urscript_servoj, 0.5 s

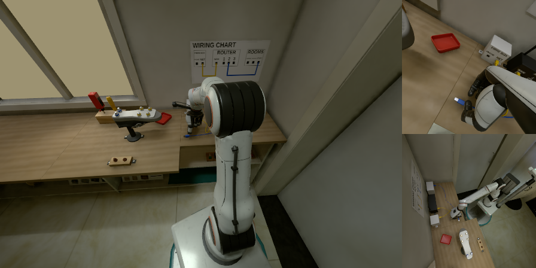R joints 13 16 105 -6 46 -4, 620 -77 812, -24 26 -94, 88 -35 -32, 3, tips 24 48 154, 25 84 157, 9 62 105, -14 57 94, -31 55 85. Torso joints 355. Base. Camera 15 121 1424, 64 -30 -71, -42 -91 0
servoj([0.2297, 0.2778, 1.8316, -0.0998, 0.8086, -0.0632])
rq_move(249)
set_thumb([0.024, 0.048, 0.154])
set_index([0.025, 0.084, 0.157])
set_middle([0.009, 0.062, 0.105])
set_ring([-0.014, 0.057, 0.094])
set_little([-0.031, 0.055, 0.085])
set_torso([0.355])
set_base([0.000, 0.000, 0.0000])

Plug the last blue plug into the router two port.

servoj([0.2089, 0.2811, 1.8736, -0.0846, 0.7450, -0.0301])
rq_move(253)
set_thumb([0.025, 0.050, 0.155])
set_index([0.026, 0.083, 0.157])
set_middle([0.009, 0.062, 0.106])
set_little([-0.030, 0.055, 0.084])
set_base([0.000, 0.000, 0.0004])
